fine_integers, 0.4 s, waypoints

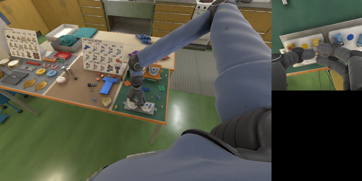R 546 -187 40, -5 3 -100, -75 -66 2, 2, tips 0 -15 159, 15 11 160, -15 10 161. Base. Head -20 52. Camera 127 -32 774, 58 -21 -79, -34 -94 0
54555,-18664,4001,-28509,12988,834,246,0,-1475,15895,1517,1055,16042,-1517,987,16051,0,0,0,-3492,9065

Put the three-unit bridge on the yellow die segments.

54555,-18720,3872,-28503,12980,846,268,0,-1583,15943,1517,1101,16036,-1517,1038,16050,-2,5,-2,-3487,9065
